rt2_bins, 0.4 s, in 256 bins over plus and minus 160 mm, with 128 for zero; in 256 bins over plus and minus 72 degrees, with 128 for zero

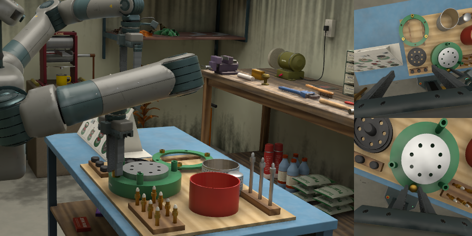R 413 3 85, 0 0 -100, 25 -97 0, 33. L 546 261 325, 0 0 -100, 0 -100 0, 128. Base. Camera -115 -1632 646, 40 89 -22, 92 -40 4

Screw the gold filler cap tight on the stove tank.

0 128 128 128 128 128 145 210 128 128 128 128 128 128 0 128 128 128
